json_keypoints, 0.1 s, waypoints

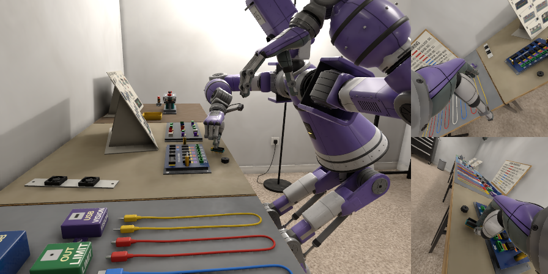R 419 56 33, 8 31 -95, 41 86 31, 0, tips 15 37 123, 17 52 124, 7 45 63, -10 43 56. L 348 367 259, 0 0 -100, -100 0 0, 96, tips 15 12 123, 21 -106 124, 4 -106 125, -13 -107 122. Base. Camera 565 965 317, -11 -96 -26, -99 12 1
{"right": {"points": [409.8, 19.1, 146.8, 415.1, 47.3, 29.9, 423.3, 64.5, 36.2], "thumb": [15.3, 37.4, 123.1], "index": [17.1, 52.2, 123.8], "middle": [6.8, 44.6, 63.0], "ring": [-10.0, 42.8, 55.6]}, "left": {"points": [348.0, 367.3, 379.3, 290.0, 367.3, 259.3, 406.0, 367.3, 259.3], "thumb": [15.1, 12.0, 123.1], "index": [21.1, -105.7, 124.2], "middle": [4.0, -106.2, 125.3], "ring": [-12.5, -106.9, 121.5]}, "base": [0.0, 0.0, 0.000]}

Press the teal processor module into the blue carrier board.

{"right": {"points": [409.4, 19.0, 153.8, 415.0, 47.4, 36.9, 423.3, 64.5, 43.2], "thumb": [14.3, 41.4, 122.1], "index": [17.6, 48.7, 122.1], "middle": [6.7, 44.8, 63.8], "ring": [-10.0, 42.8, 56.4]}, "base": [0.2, -0.4, 0.000]}
